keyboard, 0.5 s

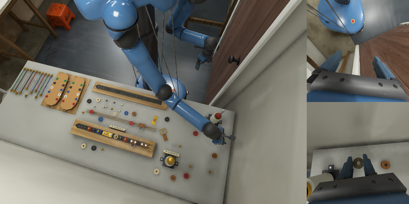R 382 1076 151, 57 82 -10, -19 0 -98, 31. L 309 1078 689, 0 100 0, 80 0 59, 94. Base. Camera 1953, -4 94 35, 100 4 0

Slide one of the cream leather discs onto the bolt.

R> a5 r100 w51 q5 x8
